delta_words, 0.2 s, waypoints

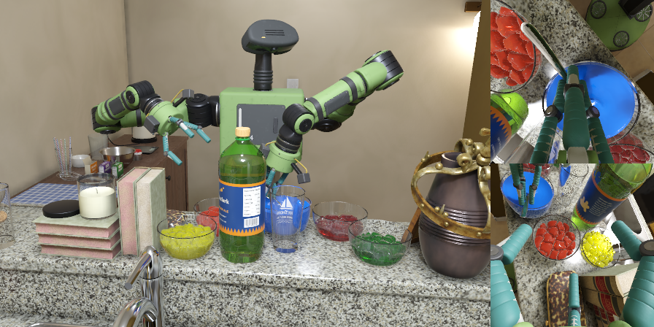R -129 270 1124, 69 55 -47, 2 -67 -74, 102. L 60 402 1145, -33 93 16, 39 -2 92, 16. Camera 491, 0 27 96, 100 -1 0

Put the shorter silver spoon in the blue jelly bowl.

R right 0 L tipaway 0 open 11
